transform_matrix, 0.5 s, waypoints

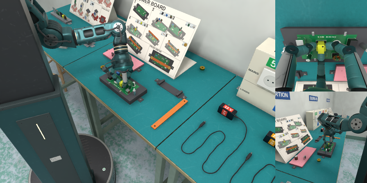R -25 -379 46, -2 3 -100, 99 -10 -2, 19, tips 0 -21 152, 18 10 152, -11 6 152. Base. Camera -781 -198 754, 67 -22 -71, -33 -94 -2
matrix: 0.103 0.995 -0.018 -0.025 0.994 -0.102 0.026 -0.379 0.024 -0.020 -1.000 0.046; gripper: 0.019; thumb: 0.000 -0.021 0.152; index: 0.018 0.010 0.152; middle: -0.011 0.006 0.152
base: 0.000 0.000 0.000

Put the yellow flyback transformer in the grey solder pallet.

matrix: 0.103 0.995 -0.018 -0.024 0.994 -0.103 0.026 -0.380 0.024 -0.021 -0.999 0.044; gripper: 0.023; thumb: 0.000 -0.023 0.152; index: 0.020 0.012 0.152; middle: -0.013 0.008 0.152
